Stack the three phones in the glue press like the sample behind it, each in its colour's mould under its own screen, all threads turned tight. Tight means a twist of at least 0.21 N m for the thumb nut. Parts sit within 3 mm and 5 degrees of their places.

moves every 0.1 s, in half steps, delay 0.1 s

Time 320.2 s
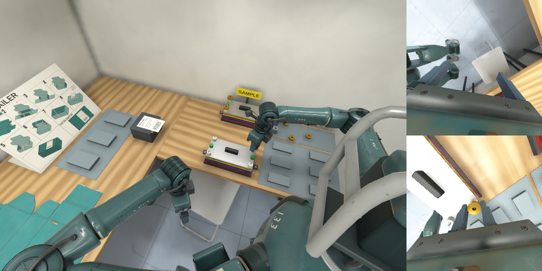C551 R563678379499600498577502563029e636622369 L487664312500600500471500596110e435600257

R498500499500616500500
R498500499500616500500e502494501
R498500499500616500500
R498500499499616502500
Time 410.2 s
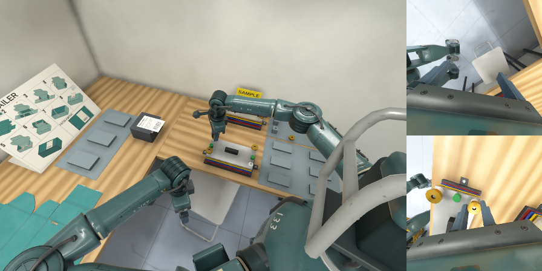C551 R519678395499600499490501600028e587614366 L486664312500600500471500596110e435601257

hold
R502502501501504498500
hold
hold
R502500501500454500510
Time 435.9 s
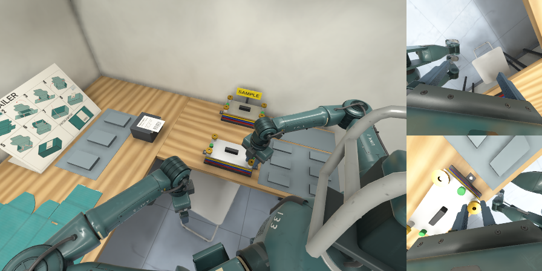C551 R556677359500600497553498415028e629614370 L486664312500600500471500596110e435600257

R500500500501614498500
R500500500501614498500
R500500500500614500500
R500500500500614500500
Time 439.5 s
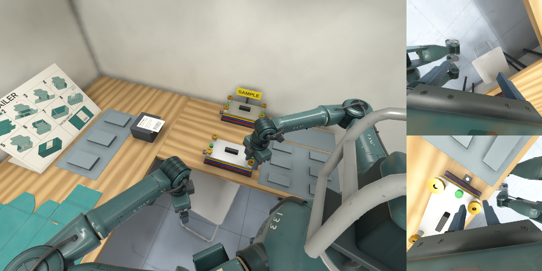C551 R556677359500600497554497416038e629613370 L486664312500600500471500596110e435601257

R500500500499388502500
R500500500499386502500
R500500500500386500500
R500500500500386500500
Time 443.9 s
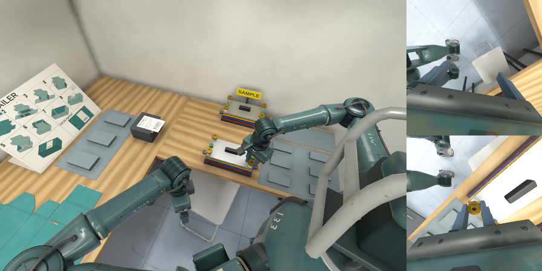C551 R556678359499600497434502576027e629612370 L487664312500600500471500596110e435601257

R502500501499526497500
hold
hold
R500500500500456500511
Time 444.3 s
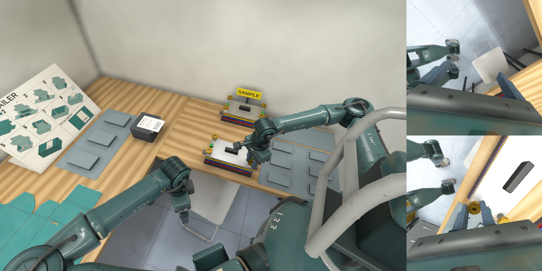C551 R556678359499600497460503592027e629612370 L486664312500600500471500596110e435601257

R500500500500410500500
R500500500500388500500
R500500500500386500500
R500500500500386500500e502500501
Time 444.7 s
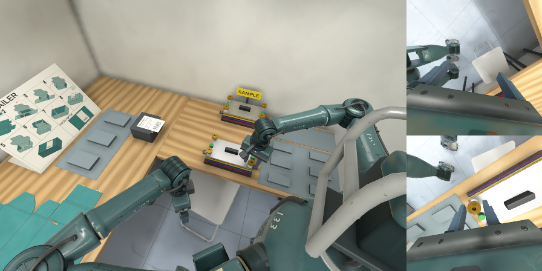C551 R556678359500600497420502560038e629613370 L487664312500600500471500596110e435601257

R500500500499386502500
R500500500499386502500
R500502500500386500500
R499500502502386501500
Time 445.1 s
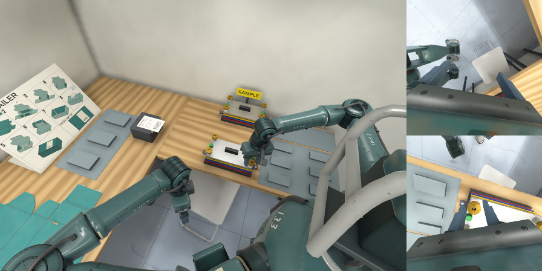C551 R556678359500600496404499472038e629613370 L487664312500600500471500596110e435600257

R500500500499386502500e498494499
R500500500499386502500
R500500500499386502500
R500498500499386502500
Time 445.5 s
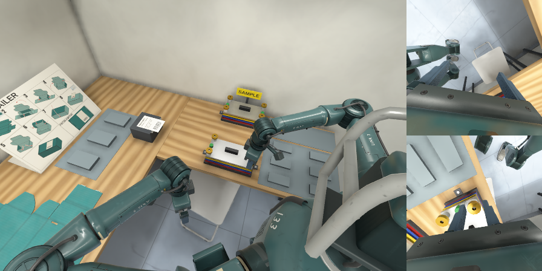C551 R556678359500600497455497411038e629613370 L486664312500600500471500596110e435601257

R500500500499386502500
R500500500501386503500
R500500500502388501500
R500500500500388500500
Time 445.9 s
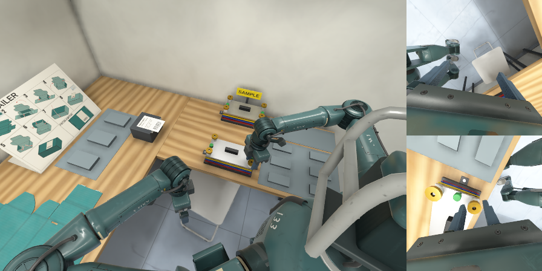C551 R556678359500600496525497403038e629614370 L486664312500600500471500596110e435601257

R500500500500386500500e502498501
R500500500499386502500
R500500500499386502500
R500502500500386500500
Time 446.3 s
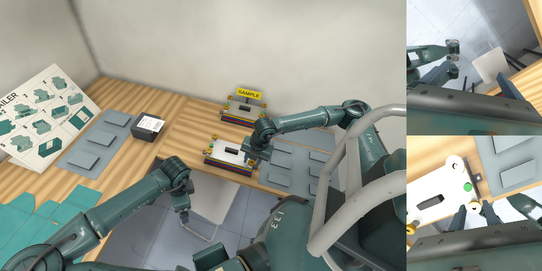C551 R556677359500600497588499452038e629614370 L486664312500600500471500596110e435600257

R500500500500386500500
R500500500499386502500
R500500500499386502500
R500500500501386503500e503494499
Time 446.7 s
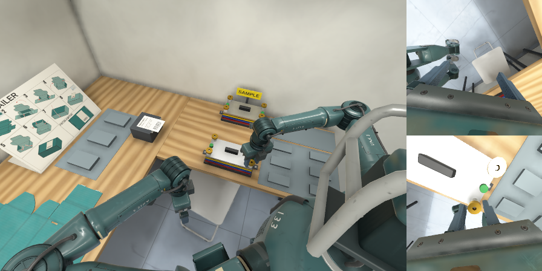C551 R556678359500600497595501532038e629615370 L486664312500600500471500596110e435600257

R500500500502386501500
R500500500500386500500
R500498500500394500500
R500500500500432500500
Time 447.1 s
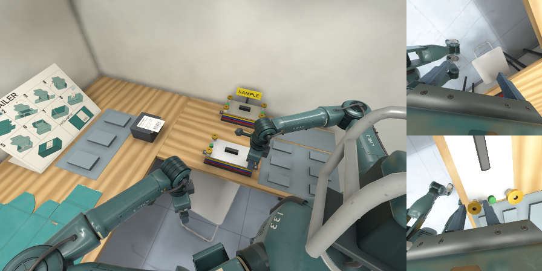C551 R556678359500600497532503595038e629615370 L486664312500600500471500596110e435600257

R500500500500474500500
hold
hold
R500500500500546500482
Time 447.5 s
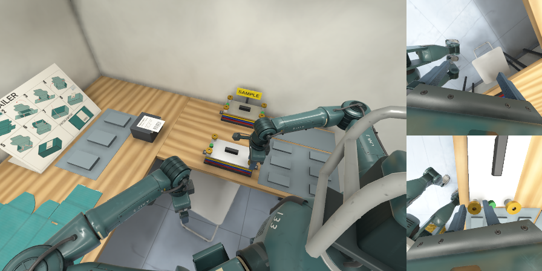C551 R556678359500600497512503599038e629615370 L486664312500600500471500596110e435600257

R500500500500592500500
R500500500500612500500e498494499
R500500500500612500500
R500500500499614497500
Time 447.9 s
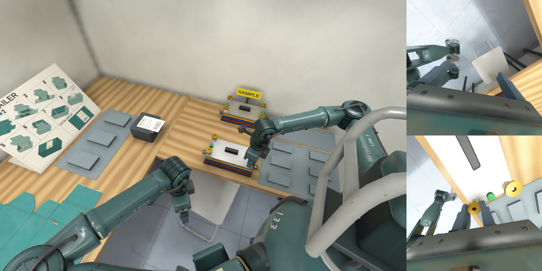C551 R556678360500600497567503574027e629615370 L487664312500600500471500596110e435601257

R500500500499614497492
R500500500501614498500
R500500500501614498500e502496501
R500500500501614498500
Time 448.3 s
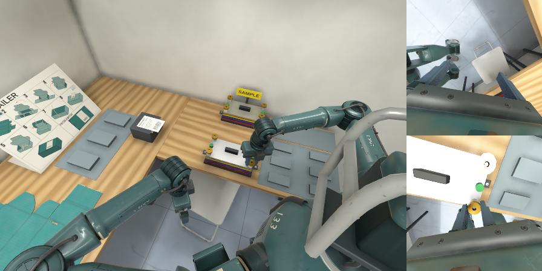C551 R556678360500600497600501501027e629615370 L487664312500600500471500596110e435601257

R500502500499614497500
R498502499499614497500e497496501
R498502499499614497500
R498500499499614497500
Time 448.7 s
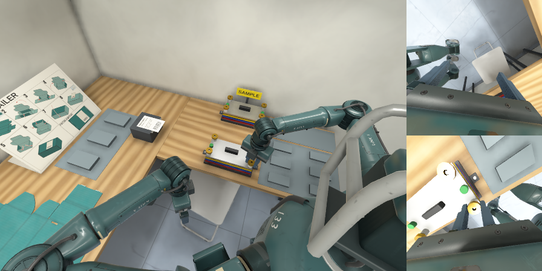C551 R556678360499600497576499435027e629615370 L487664312500600500471500596110e435600257

R498502499499614497500e497498501
R498502499498614499500
R498502499498614499500
R498502499498614499500e500494500
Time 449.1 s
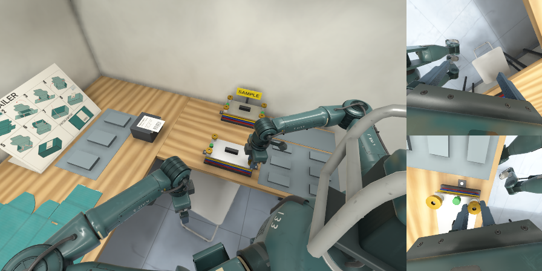C551 R556678359500600497494497400027e629614370 L487664312500600500471500596110e435600257

R498502499498614499500
R497502501498614499500
R497502501498614499500
R499502502498614499500e500496500
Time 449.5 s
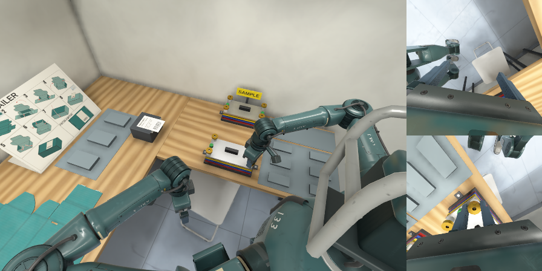C551 R556678359500600497429498429027e629614370 L487664312500600500471500596110e435600257

R499502502498614499500
R499502502499614497500
R499502502499614497500
R499502502499614497500e496494500
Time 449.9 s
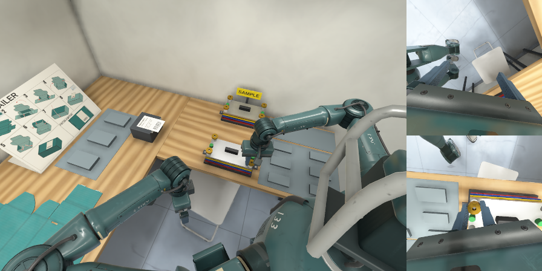C551 R556678359499600497400499503027e629613370 L487664312500600500471500596110e435600257

R499502502499614497500
R500502500499614497500
R500502500499608497500
R500502500499570497500
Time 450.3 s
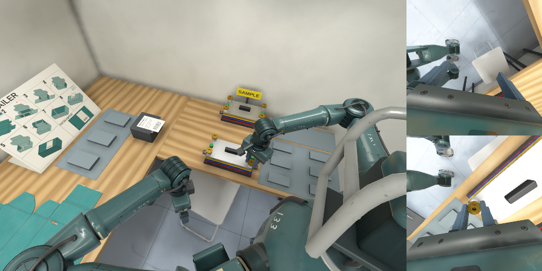C551 R556678359499600497442502581027e629613370 L487664312500600500471500596110e435601257

hold
hold
hold
R500502500498456499511
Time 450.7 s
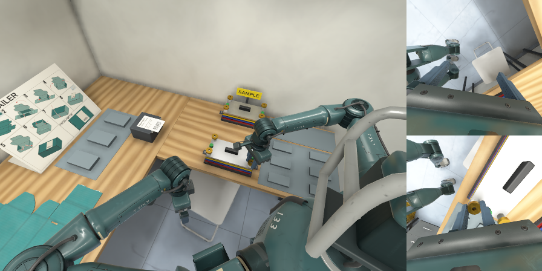C551 R556678359499600497460502592027e629613370 L486664312500600500471500596110e435601257

R500502500498410499500
R502500501500386500500e500498500
R500498500500386500500
R500498500500386500500
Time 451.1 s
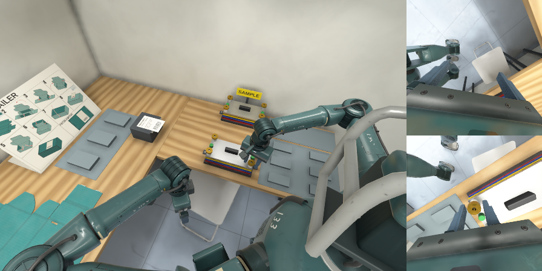C551 R556678359500600497414501551038e629613370 L486664312500600500471500596110e435600257

R500500500499386502500
R500500500499386502500
R500500500499386502500
R500500500501386503500e498498499
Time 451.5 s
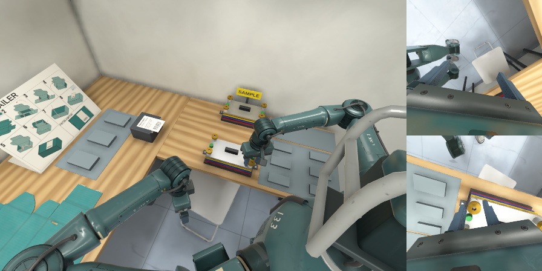C551 R556678359500600496402499482038e629614370 L487664312500600500471500596110e435600257

R500500500501386503500
R500500500500386500500
R500500500500386500500
R500500500499386502500
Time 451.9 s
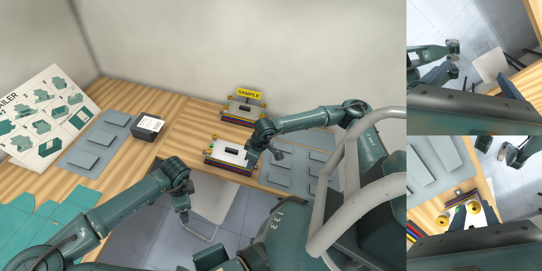C551 R556678359500600497455497411038e629614370 L487664312500600500471500596110e435600257

R500500500499386502500
R500500500499386502500e500498500
R500500500502386501500
R500500500502386501500
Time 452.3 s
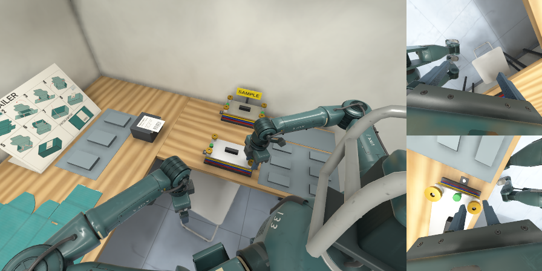C551 R556678359500600496535497406038e629614370 L486664312500600500471500596110e435600257

R500502500499386502500
R500500500499386502500
R500500500500386500500
R500500500500386500500
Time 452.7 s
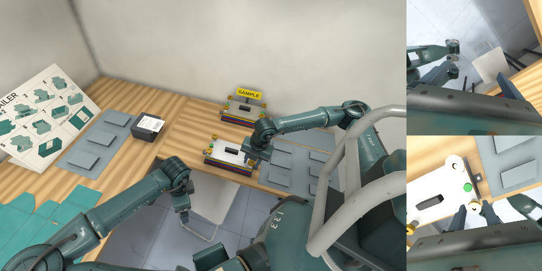C551 R556678359500600497593499462038e629615370 L487664312500600500471500596110e435600257

R500500500500386500500e500496500
R500500500499386502500
R500500500499386502500
R500500500500388500500
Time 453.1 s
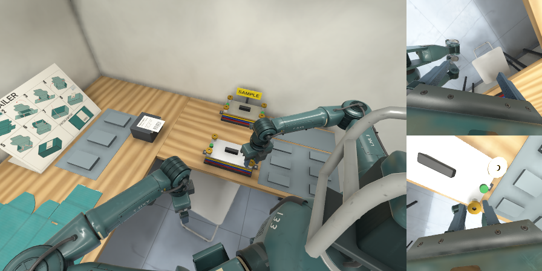C551 R556678359500600497594501533038e629615370 L486664312500600500471500596110e435601257

R500500500502388501500
R500500500499386502500
R500500500499394502500e500498500
R500500500500432500500
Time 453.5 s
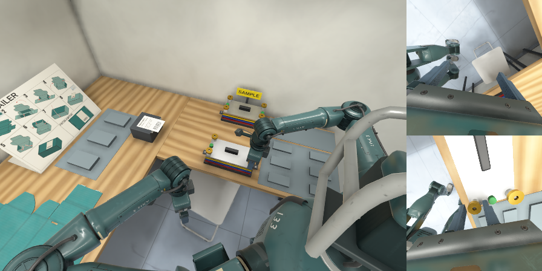C551 R556678359500600496531504595038e629616370 L486664312500600500471500596110e435601257

R500500500500472500500
hold
hold
R500500500501548498482
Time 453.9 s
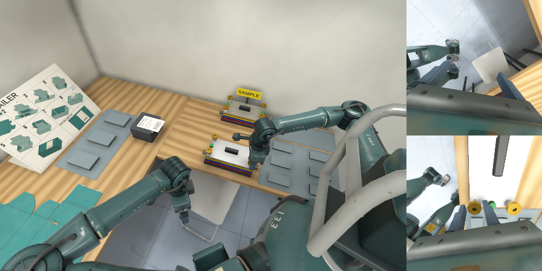C551 R556678359500600496511504599038e629615370 L486664312500600500471500596110e435600257

R500500500501592498500
R500500500501612498500e500496500
R500500500500614500500
R500500500500616500500
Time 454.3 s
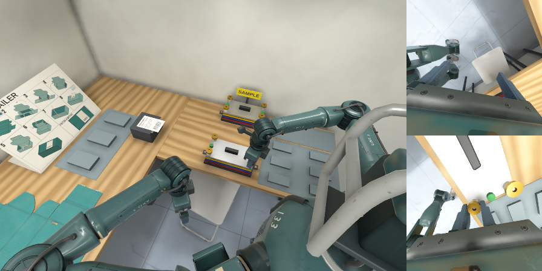C551 R556678359500600497567503574027e629615370 L487664312500600500471500596110e435600257

R500500500501616498492e500496500
R500500500501614498500
R500500500499616497500
R500500500499616497500
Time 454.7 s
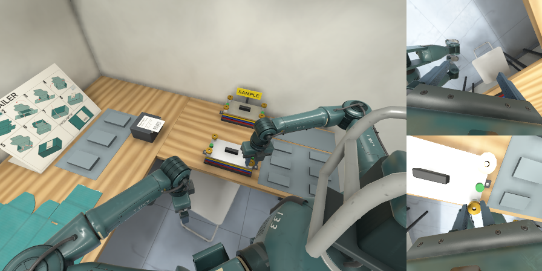C551 R556678360499600497600501501027e629615370 L487664312500600500471500596110e435600257

R500500500499610497500e496492500
R500500500499584497500
R500500500499558497500
R498500499499542497500
